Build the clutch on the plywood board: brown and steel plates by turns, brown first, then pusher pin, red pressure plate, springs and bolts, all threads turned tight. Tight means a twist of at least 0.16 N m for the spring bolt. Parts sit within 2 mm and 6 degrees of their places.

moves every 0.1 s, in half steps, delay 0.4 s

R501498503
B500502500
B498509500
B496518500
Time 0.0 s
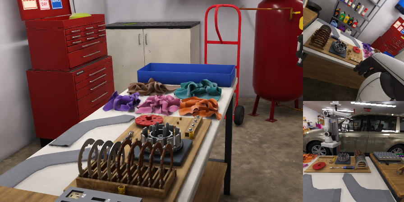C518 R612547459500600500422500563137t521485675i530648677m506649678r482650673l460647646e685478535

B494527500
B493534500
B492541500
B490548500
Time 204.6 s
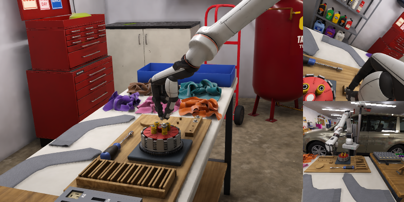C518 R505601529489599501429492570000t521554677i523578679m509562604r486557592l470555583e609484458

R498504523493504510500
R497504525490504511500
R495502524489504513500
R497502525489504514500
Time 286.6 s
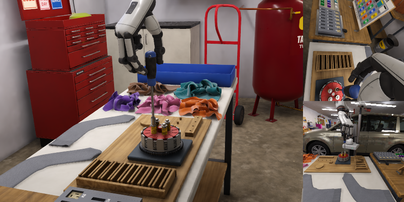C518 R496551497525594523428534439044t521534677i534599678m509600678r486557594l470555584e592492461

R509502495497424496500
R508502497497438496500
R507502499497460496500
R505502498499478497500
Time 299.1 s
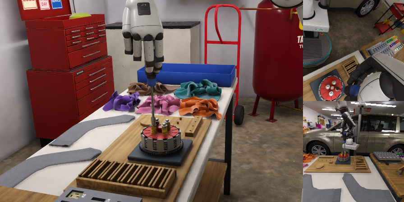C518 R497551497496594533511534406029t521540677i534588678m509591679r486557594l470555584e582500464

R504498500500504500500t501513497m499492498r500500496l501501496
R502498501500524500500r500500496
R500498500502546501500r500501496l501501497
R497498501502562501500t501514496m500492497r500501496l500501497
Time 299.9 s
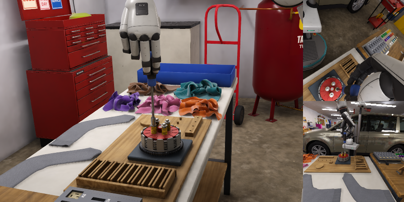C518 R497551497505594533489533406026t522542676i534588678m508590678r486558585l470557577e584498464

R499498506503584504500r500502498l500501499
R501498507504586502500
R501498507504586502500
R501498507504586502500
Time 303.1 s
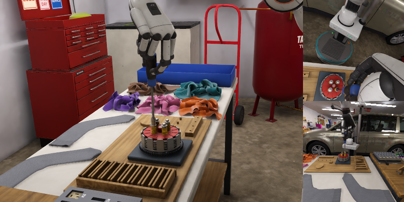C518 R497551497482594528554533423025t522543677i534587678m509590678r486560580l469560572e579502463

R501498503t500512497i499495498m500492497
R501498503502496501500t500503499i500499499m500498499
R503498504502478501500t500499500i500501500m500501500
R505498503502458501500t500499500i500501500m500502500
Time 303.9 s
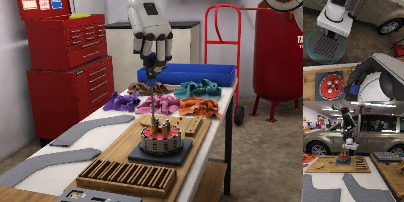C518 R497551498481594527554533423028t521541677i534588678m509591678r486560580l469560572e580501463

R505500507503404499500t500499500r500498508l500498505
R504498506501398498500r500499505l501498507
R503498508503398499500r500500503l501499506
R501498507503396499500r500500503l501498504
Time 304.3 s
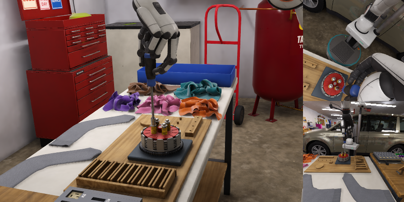C518 R497551498468594512587534464036t521538677i534594678m509595678r486560581l469559574e581499460

R499496506503398499500r500500503l500500502
R497496505502398501500r500500503l501500502
R496496505502396501500r500500503
R496496503501398503500r500500503
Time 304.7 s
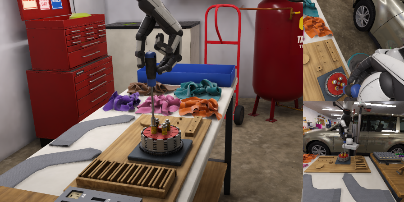C518 R497552498469594487587534536037t521537677i534595678m509595678r486557588l469556582e587494456

R495496502501398503500
R496496500503398504500
R495496497502398505500
R495496497500400504500
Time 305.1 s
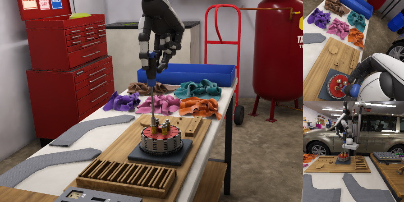C518 R497552498486594470545533583037t521537677i534595678m509595678r486557592l470556585e593490454

R497494496500406504500
R498496495500408504500
R500496496500414504500
R498498495500414504500
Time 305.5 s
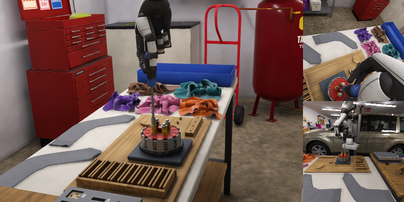C518 R496552498512594468472534590037t521537677i534595678m509595678r486557593l470556585e599487453

R501498494498416504500
R503498495498414504500
R503496495499416502500
R503496493499414502500
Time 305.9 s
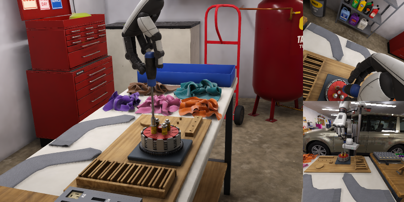C518 R496551498531594485417534544037t521537677i534595678m509595678r486557593l470556585e600487455

R503498493497414501500
R505498494497414501500
R507500495498416499500
R509500495498416499500
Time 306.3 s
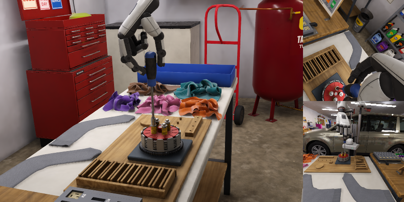C518 R496551498533594507407534484037t521537677i534595678m509595678r486557593l470556585e597489458

R508498497499420497500
R508498497499422497500
R506500496497422496500
R508500497497426496500
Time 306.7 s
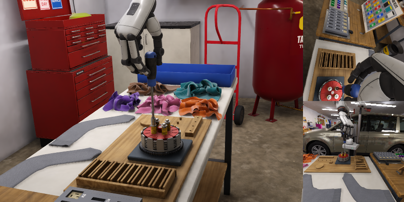C518 R496551498523594524431534436037t521537677i534595678m509595678r486557593l470556585e593492461

R507500499499440497500
R507498499499458497500
R504498500500482496500
R503500499
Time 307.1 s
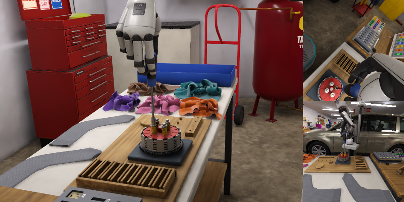C518 R497551498505594533481534408037t521537677i534595678m509595678r486557593l470556585e586497463

hold
hold
Rt500506500i499495500m500495500
hold
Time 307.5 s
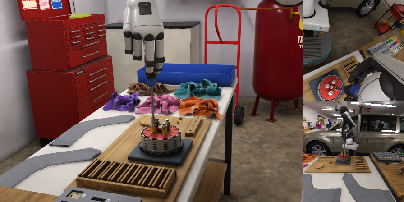C518 R497551498495594533512533407037t521537677i534595678m509595678r486557593l470556585e582500464

Rt500505500i500495500m500494500
Rt500500499i500495500m500500499
Rt500507498i500498499m500496498r500500499l500500499
Rt501515496i499496498m500494497r500500496l500500496
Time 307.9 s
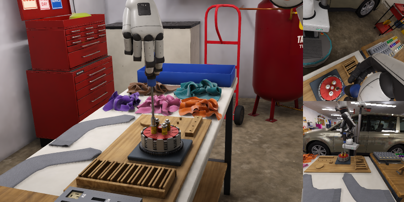C518 R497551497496594533512533406035t522539677i534594678m509594678r486557593l470556585e582500464

Rl501500496
Ri499495499m500493498r500500496l501501496
Rr500500496l501501496
Rr500500496
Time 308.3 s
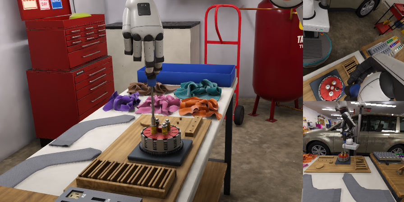C518 R497552497496594533512533406028t521541676i534590678m509591678r486557593l470556584e582500464

R502498501502512501500i499494498r499501496l500501497
R500498500502532501500t501514496m500492497r499501496l500501497
R498498499500554500500t501515496i499494498r500501496l500501497
R497498501499568502500t501517496i499493498m499491497r500501497l500501497
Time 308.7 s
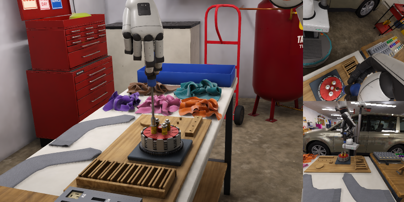C518 R497551497496594533512533406027t522543676i534590678m509592678r486557588l470557579e582500464

R498498504501578503500t501518495i499492498m499490496r500502497l500501497
R497498505501582503500l500501498
R497498505501586503500r499502499
R497498505503584504500m500490497r499502499
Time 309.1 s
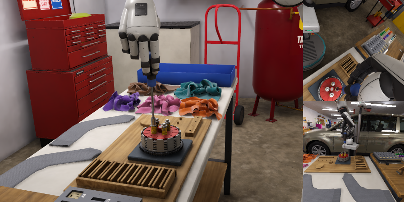C518 R496552497507594532484533407027t522543676i534590677m509592678r486558582l469558575e585498464

R499498506503586504500
R499498506503586504500
R501498507502586501500
R504498506502584501500
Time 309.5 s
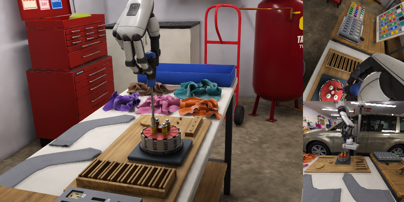C518 R496552497523594524438534429026t521543676i534590678m508591678r486560580l469559573e589494462

R504498506504586502500
R505498507504586502500
R505498507503586499500
R508498506501586498500
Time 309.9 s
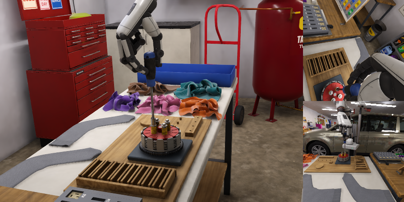C518 R496552498534594503406534490026t521543676i534590678m508591678r485561579l469559572e598489458

R507498503501588498500
R510498503501594498500
R510498503501598498500
R510500503501600498500
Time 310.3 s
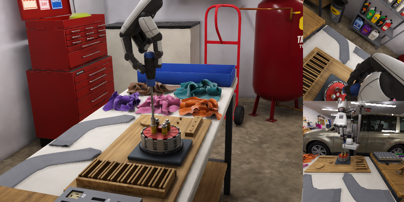C518 R496552498528594482420533550026t521543676i534590678m508591678r485561579l469559572e602486454

R511500501500600496500
R512498497499602497500
R511500496499602497500
R510500494497602496500
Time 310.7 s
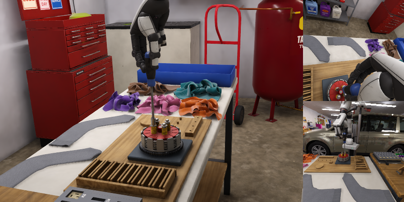C518 R496552499509595468472533590026t521543676i534590678m508592678r485561579l469559572e601486452

R508500493497602496500
R508500493496604498500
R506500492496602498500
R506500492496604498500
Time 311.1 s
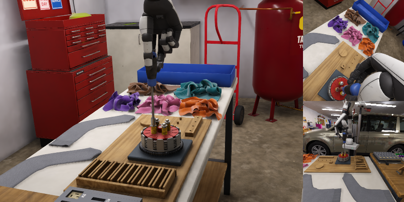C518 R497552499483595472544533584026t521543676i534590678m508592678r485561579l469559572e594490453

R504500491497602501500
R503500490497600501500
R500500491497600501500
R499500493497592501500
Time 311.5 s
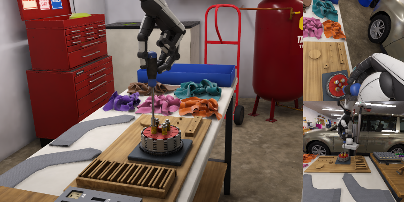C518 R497552498468595492591533527026t521543676i534590678m508592678r485561579l469559572e585496457

R498498495496584503500
R497498496498576504500
R499498497499564502500
R500498500498548504500
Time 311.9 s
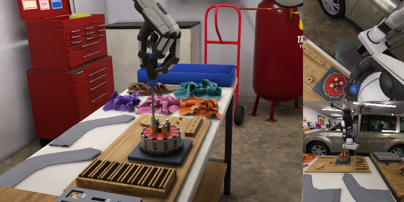C518 R497552498472594516584533457026t521543676i534590678m508591678r485561579l469559572e580501461

R500498500498526504500t502517495i498492497m500490496
R502498501
R502498501501500503500
hold
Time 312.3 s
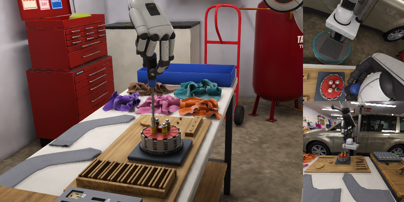C518 R497552497483594528554533423026t521543676i534590678m508591678r485561579l469559572e579502463

hold
hold
hold
R503498504
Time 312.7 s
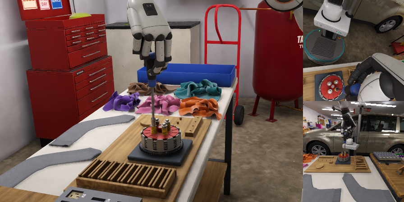C518 R497552497485594529544533417026t522543676i534590677m509591678r485561579l469559572e580501463

hold
hold
R501498503t502515496i499493498m500491497
R501498503502496501500t501507498i499497499m500496498
R503498504502478501500t500499500i500501500m500501500
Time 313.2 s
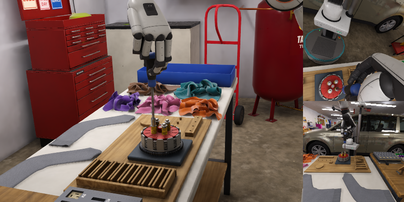C518 R497552497484594529544533417026t522543676i534590677m509591678r485561579l469559572e580501463

R505498503502458501500
R507498503500440500500t500499500i500501500m500502500
R507498503500426500500t500498500i500502500m500503500
R506498505500416500500i500502500
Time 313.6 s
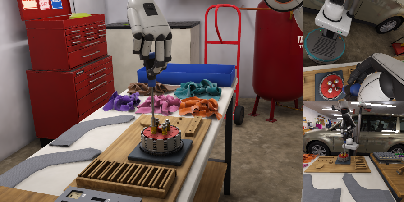C518 R497552498483594529547533418027t522542676i534590677m508591678r485561579l469559572e580502463

R506498505503408499500
R505500507503404499500r500499502l500499502
R505500504501400498500t499499500l500500504
R503498508503398499500r501495505l500499505
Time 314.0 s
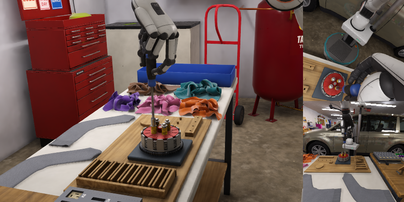C518 R497552498471594517580534450032t522540676i534593677m508594678r485561579l469559572e580501462

R501496507503396499500i500501500r500498508l502497507
R499496506503398499500t500499500r500499506l501497506
R496498505502396501500r500500504l501500502
R496496503502398501500r500500503l500500503
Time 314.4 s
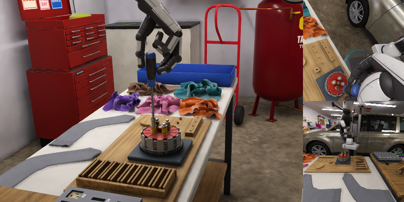C518 R497552498467594493592534518034t522539676i534594677m508595678r486560582l468559575e584497458

R496496503504398502500r500500503
R496496500503398504500r500500503l501499503
R494496499501398503500r500500503
R495496497501400503500
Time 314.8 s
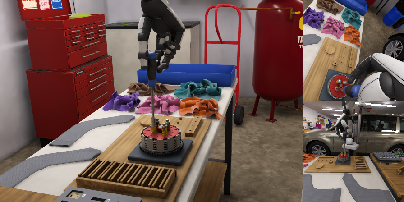C518 R497552499486594470545533583036t521538676i534595677m508595678r486557590l469557582e593490454

R496498498500400504500
R497496496500402504500
R498496495500410504500
R498496495500416504500
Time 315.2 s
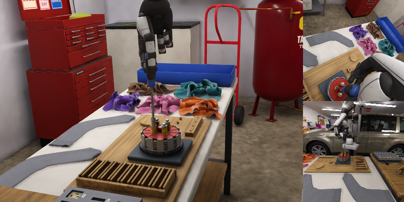C518 R496552499509594467482534592036t521538676i534595677m508595678r486557593l470556584e598488453

R499496493498416504500
R501498494498414504500
R501498494498414504500
R503496493497416501500
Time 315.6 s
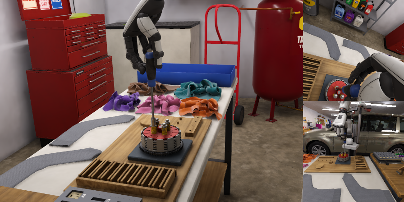C518 R496552498528594481425534557036t521538676i534595677m508595678r486557594l470556585e601486454

R503498493497416501500
R503500493497416501500
R506498492497416501500
R507498495498416499500
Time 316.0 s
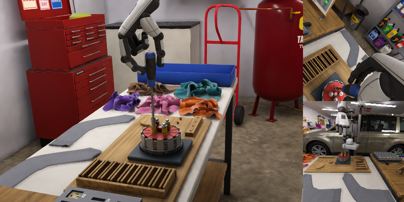C518 R496551498534594502406534499036t521538676i534595677m508595678r486557594l470556585e599488457

R507498495498416499500
R507498495496418498500
R509498495497418496500
R508500497499422497500
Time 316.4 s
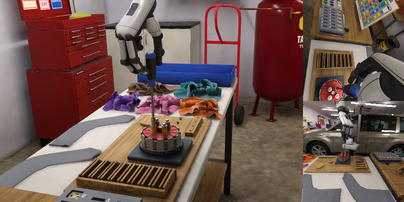C518 R496552498524594524430534437036t521538676i534595677m508595678r486557594l470556585e592492461

R508500497499428497500
R507500499499440497500
R504500500500460496500
R503500499500482496500
